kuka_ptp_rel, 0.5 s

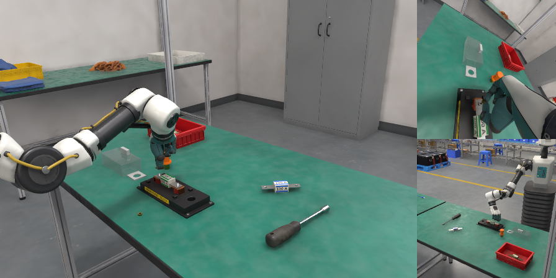R joints 41 18 70 43 -86 -47, 602 -301 69, 0 0 -100, 71 70 -1, 0, tips 17 36 106, 19 55 108, 6 44 67, -10 41 60, -21 40 54. Torso joints 351. Base. Camera -121 -950 513, 78 51 -35, 53 -84 -4

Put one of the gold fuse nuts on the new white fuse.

PTP_REL {A1 0.26, A2 -0.41, A3 -3.28, A4 0.02, A5 2.58, A6 -2.07}
GRIP(0.3)
